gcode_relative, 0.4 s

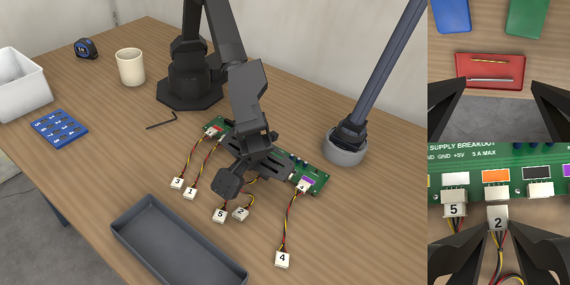R 211 -108 28, -37 1 -93, 1 100 1, 21. L 395 469 230, 0 -6 -100, 3 100 -6, 66. Camera 608 71 527, -56 -45 -70, -64 77 2

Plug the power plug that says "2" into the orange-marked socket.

T1 G91 G1 X-6.5 Y0.7 Z-0.2 A0.0 B-0.3 C0.0 S17.1
